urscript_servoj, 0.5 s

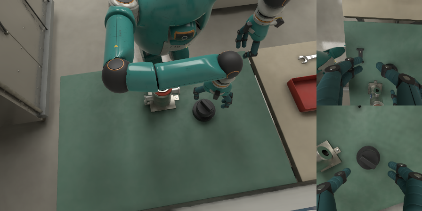R joints 118 52 -76 102 -77 90 -155, 467 -59 126, 0 1 -100, 62 78 1, 85, tips 0 -51 146, 12 50 147, -12 50 146. L joints 142 69 -89 121 -56 86 63, 367 117 214, -1 -1 -100, 96 -27 0, 30, tips 0 24 145, 12 -23 146, -12 -23 147. Torso joints 417. Base. Camera 681 -364 833, -36 15 -92, 41 91 -1
servoj([2.0629, 0.9006, -1.3289, 1.7827, -1.3367, 1.5711, -2.7012]) # right
rq_move(84) # right
set_thumb([0.000, -0.051, 0.146]) # right
set_index([0.012, 0.050, 0.147]) # right
set_middle([-0.012, 0.050, 0.146]) # right
servoj([2.4817, 1.2102, -1.5486, 2.1124, -0.9856, 1.4938, 1.1036]) # left
rq_move(195) # left
set_thumb([0.000, 0.024, 0.145]) # left
set_index([0.012, -0.023, 0.146]) # left
set_middle([-0.012, -0.023, 0.147]) # left
set_torso([0.417])
set_base([0.000, 0.000, 0.0000])

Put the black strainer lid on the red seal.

servoj([2.0563, 0.8990, -1.3777, 1.8106, -1.3632, 1.5218, -2.6838]) # right
set_index([0.012, 0.051, 0.147]) # right
set_middle([-0.012, 0.051, 0.147]) # right
servoj([2.4956, 1.2143, -1.5418, 2.1099, -0.9781, 1.5041, 1.1051]) # left
rq_move(194) # left
set_torso([0.414])
